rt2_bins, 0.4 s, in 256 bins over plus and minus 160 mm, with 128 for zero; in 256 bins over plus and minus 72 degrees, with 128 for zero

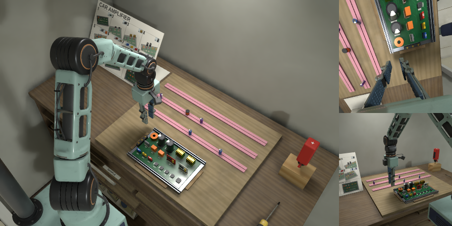R 483 152 107, -1 0 -100, -100 1 1, 27. Base. Camera -132 -469 1170, 49 41 -77, 63 -77 0

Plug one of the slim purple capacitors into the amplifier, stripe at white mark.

0 193 156 128 128 128 128 205 128 128 128
